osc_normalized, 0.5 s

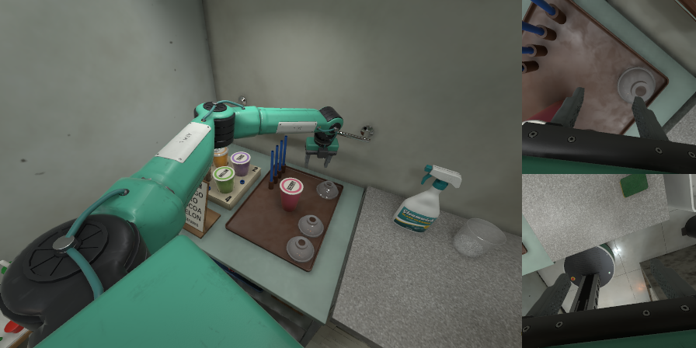R 489 -308 450, 0 0 -100, 0 -100 0, 110. L 762 304 156, 12 9 -99, 59 -80 0, 66. Base. Head 40 42. Camera 120 54 691, 57 48 -67, 64 -77 0

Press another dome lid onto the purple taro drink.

[0.000, -0.002, 0.000, 0.000, 0.000, 0.000, -1.00, 0.172, -0.347, -0.323, 0.008, -0.027, -0.403, -0.21, 0.000, 0.000, 0.000, 0.000, 0.000]
